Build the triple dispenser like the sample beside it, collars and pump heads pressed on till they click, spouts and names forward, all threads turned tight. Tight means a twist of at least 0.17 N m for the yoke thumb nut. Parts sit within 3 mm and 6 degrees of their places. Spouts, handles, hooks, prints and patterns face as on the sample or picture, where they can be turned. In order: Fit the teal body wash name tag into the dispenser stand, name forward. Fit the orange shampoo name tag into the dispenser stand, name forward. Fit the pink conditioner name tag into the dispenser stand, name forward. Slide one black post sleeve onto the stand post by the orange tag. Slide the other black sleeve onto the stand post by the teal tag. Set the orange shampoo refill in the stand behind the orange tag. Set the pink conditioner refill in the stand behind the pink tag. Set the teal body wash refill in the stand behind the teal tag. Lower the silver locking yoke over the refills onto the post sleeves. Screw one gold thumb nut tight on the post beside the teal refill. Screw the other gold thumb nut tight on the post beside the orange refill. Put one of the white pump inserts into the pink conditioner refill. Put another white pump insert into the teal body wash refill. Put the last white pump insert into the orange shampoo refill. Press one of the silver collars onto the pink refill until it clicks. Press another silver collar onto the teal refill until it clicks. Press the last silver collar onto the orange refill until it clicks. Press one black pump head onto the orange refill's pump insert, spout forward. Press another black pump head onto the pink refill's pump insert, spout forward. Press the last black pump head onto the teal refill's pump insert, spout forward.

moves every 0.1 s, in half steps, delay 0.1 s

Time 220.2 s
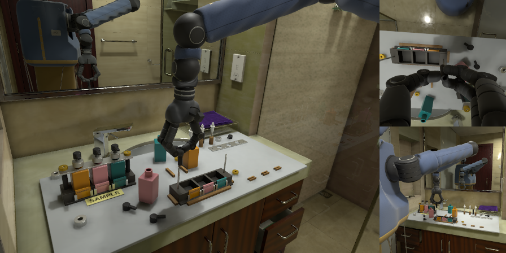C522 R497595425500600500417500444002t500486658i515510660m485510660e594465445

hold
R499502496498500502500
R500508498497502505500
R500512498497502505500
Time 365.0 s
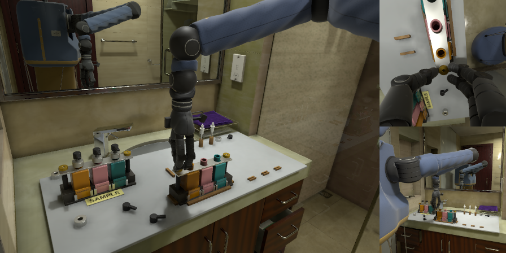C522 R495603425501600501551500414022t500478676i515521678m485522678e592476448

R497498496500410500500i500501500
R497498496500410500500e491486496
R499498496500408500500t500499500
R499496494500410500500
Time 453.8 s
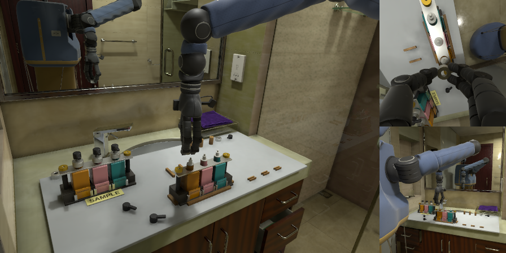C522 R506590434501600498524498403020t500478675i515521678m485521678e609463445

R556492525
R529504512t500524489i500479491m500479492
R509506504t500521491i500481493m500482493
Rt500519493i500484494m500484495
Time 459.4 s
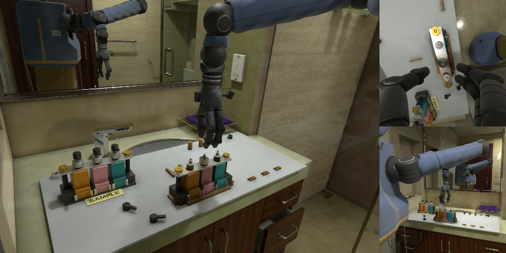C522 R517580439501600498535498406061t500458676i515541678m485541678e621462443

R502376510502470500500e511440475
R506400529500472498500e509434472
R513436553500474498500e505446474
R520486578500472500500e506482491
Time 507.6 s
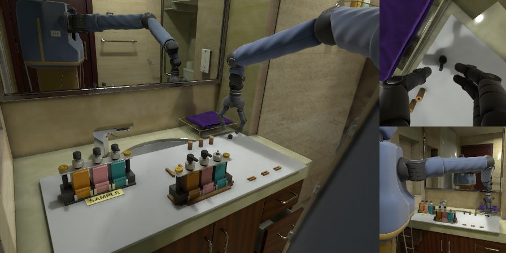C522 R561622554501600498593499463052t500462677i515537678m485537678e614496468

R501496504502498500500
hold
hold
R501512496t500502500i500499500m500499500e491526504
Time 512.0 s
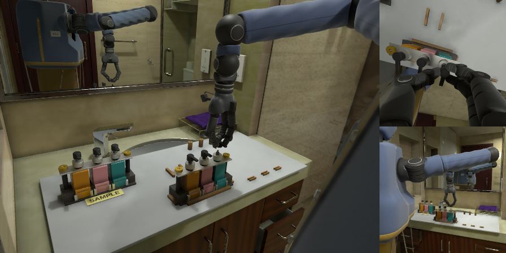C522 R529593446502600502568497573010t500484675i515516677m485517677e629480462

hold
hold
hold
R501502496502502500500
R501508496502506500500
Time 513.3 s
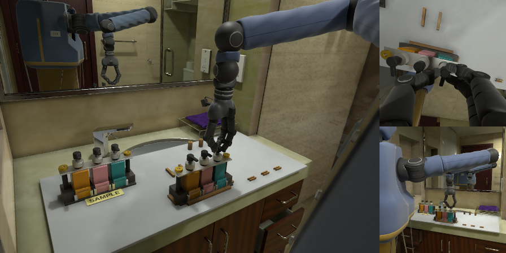C522 R528598446501600503572497569010t500485675i515516677m485517677e628482462

R502518498t500526487i500479491m500478491
hold
R502510498
hold
R502508498
R502500498
R502494498
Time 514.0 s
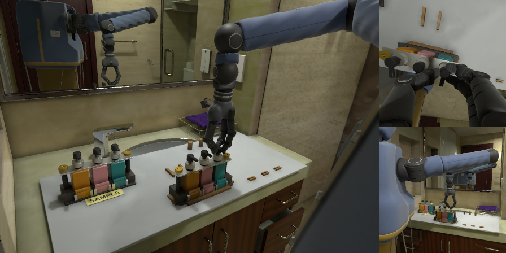C522 R528599446502600503572497569010t500484675i515516677m485517677e628483463

R502494498
R501494496
hold
hold
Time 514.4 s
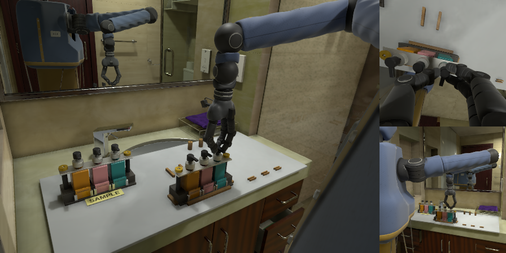C522 R529599447502600503572497569010t500484675i515516677m485517677e628483463

R501496496t500521490i500484493m500483493
R501498496t500507497i500494498m500494498
Rt500499500i500501500m500501500
Rt500498500i500502500m500502500
Rt500497500i500503500m500503500
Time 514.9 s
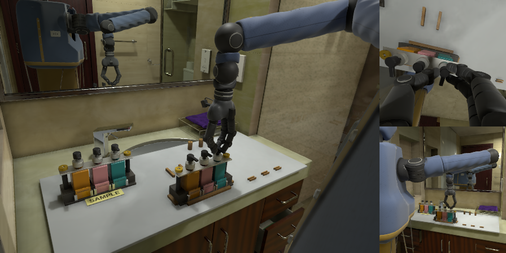C522 R529599446501600503572497569014t500482675i515518677m485519677e628483463

hold
Rt500497500i500504500m500503500
R500496498t500494501i500507501m500506501
R499488496t500494501i500508501m500507501
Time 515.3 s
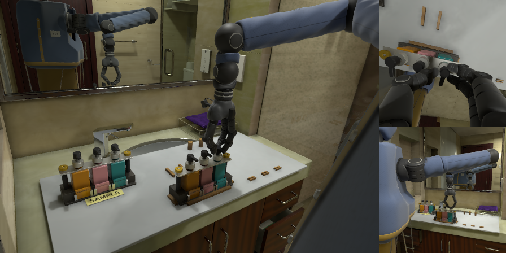C522 R529599446502600503572497569022t500478675i515522677m485522677e628483463

R492470491t500495501m500504501e495482497
R480456484500498500500i500502500m500501500e485474499
R448458464500494500500e449470508
R419470443498490500500t500499500i500499500e409466514
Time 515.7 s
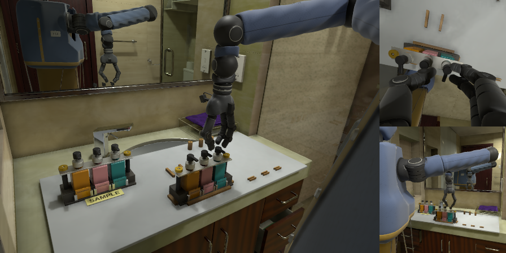C522 R524592443501600503571497570030t500474676i515527678m485526678e623477463

R405490434498486500500e389470516
R410508439498486500500e393484514
R438526453498490500500
R466532472498492502500
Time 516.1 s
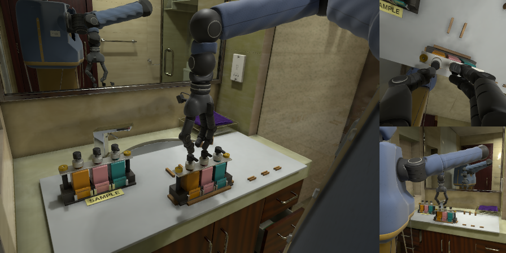C522 R506594431502600502564497576031t500473676i515526678m485526678e600472466

R487530488
R497522495498498502500
R499510496
hold
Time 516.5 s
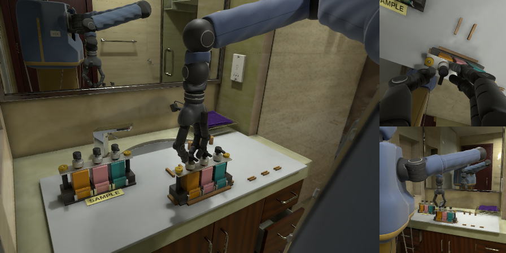C522 R505599430501600501563499578031t500473676i515526678m485526678e597475467

hold
hold
hold
hold
R502496498
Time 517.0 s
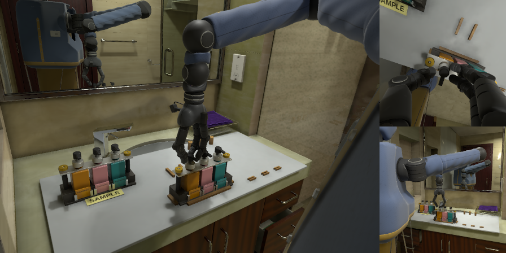C522 R504599430501600501563499578031t500473676i515526678m485526678e597475467

hold
R502496498
hold
hold
hold
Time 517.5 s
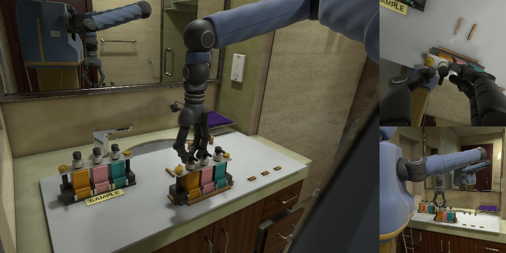C522 R505599430501600501563499578031t500473676i515526678m485526678e598475467

Rt500504500i500496500m500495500
hold
Rt500504500i500496500
Rt500504500i500496500m500495500
Rt500504500i500496500
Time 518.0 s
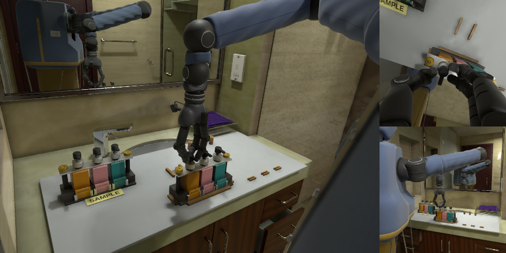C522 R505599430501600501563499578021t500478676i515521678m485521678e598475467

Rt500502500i500499500m500498500
Rt500511496i500491497m500491497
Rt500519492i500485495m500485495
Rt500519491i500485494m500485494
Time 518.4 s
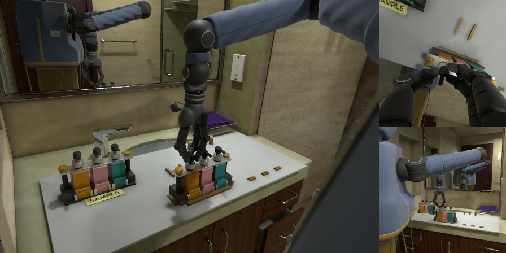C522 R505599430501600501563499578012t500482675i515518677m485516677e598475467

Rt500517493i500486495m500487495
R499496496t500515494i500488496m500489496
Rt500513495i500489496m500490496
R499496496500502500500i500490497
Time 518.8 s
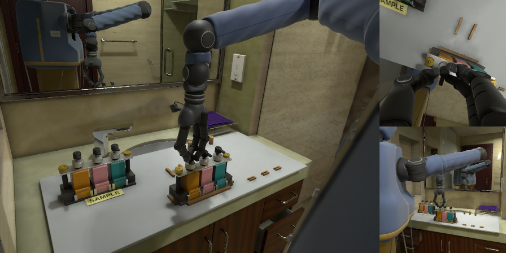C522 R505599430501600501563499578012t500483675i515517677m485516677e597475467

R500496498500506500500t500511496i500491497m500491497
R500496498500510500500m500492497
R500496498500510500500t500510496i500492497m500493497
R499496496500508500500t500509497m500493498
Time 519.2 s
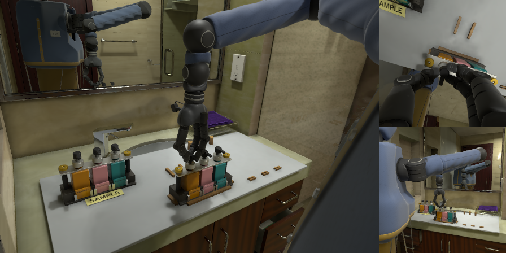C522 R504599430501600501567499574012t500482676i515517677m485516677e597476467

Rt500508497i500493498m500494498
hold
R502498498t500508497i500494498m500494498
Rt500507498m500495498
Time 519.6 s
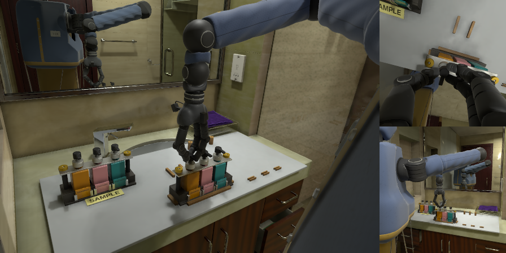C522 R504599430501600501568499573013t500482676i515518678m485516678e598476467

Rt500504499i500497499m500497499
Rt500501500i500499500m500499500
Rt500499500i500502500m500502500
Rt500497500i500503500m500503500
Ri500503500m500503500
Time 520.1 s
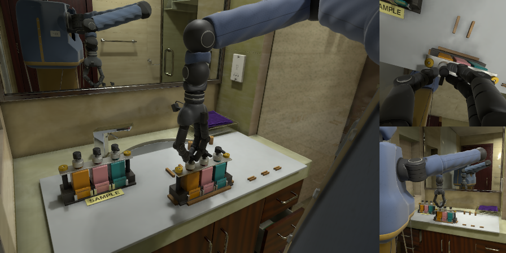C522 R505599430501600501568499573016t500480676i515519678m485518678e598476467

hold
Ri500502500m500502500
R499496496t500499500m500502500
Rt500498500m500502500
hold
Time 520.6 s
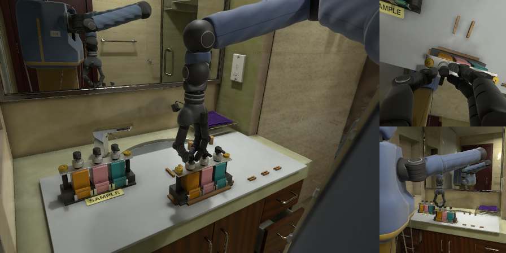C522 R505599430501600501568499573022t500477676i515522678m485521678e598476467

Rm500501500
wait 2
R500494498t500491500i500509500m500509500
R500486498t500488500i500512500m500512500
R501464496t500489500i500511500m500511500e511480494
R505442493
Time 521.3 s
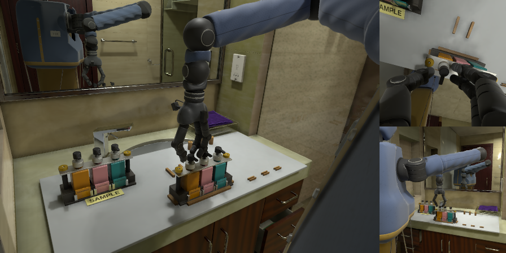C522 R505596430501600500568499573044t500466676i515532678m485532678e598474466

R520432480
R542434463
R557440450500502500500
R561446447e556480485
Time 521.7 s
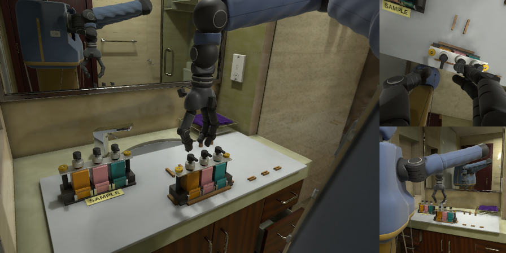C522 R512582424500600501569499573048t500464676i515534678m485534678e607469464

R549462458e542472483
R531476471e523466483
R513490485e512478489
R505496493500500498500e507494496
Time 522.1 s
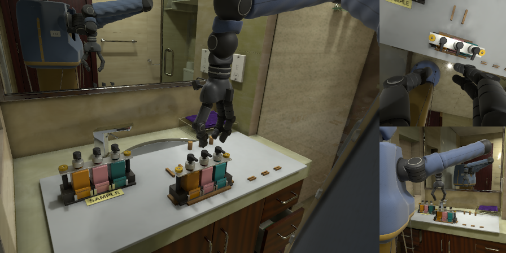C522 R519577418500600501569499572048t500464676i515534678m485534678e613462461

hold
hold
hold
hold
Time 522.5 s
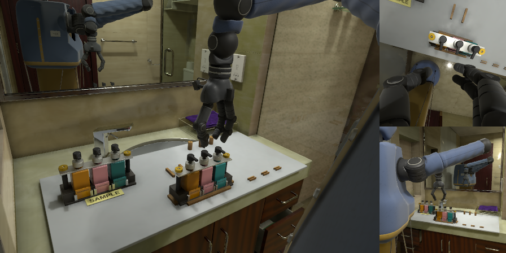C522 R520577418500600501569499572048t500464676i515534678m485534678e613462461

hold
hold
hold
hold
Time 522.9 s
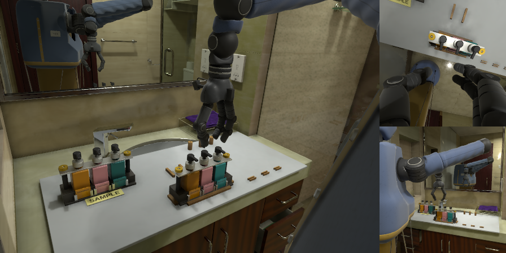C522 R520577418500600501569499572048t500464676i515534678m485534678e613461461

hold
hold
hold
hold
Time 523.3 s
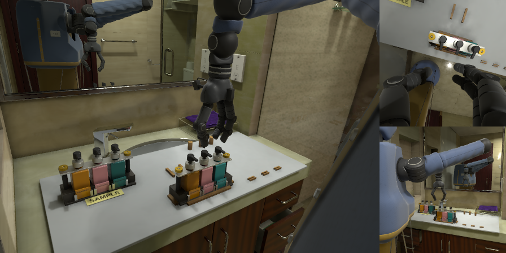C522 R520577418500600501569499572048t500464676i515534678m485534678e613461461

done
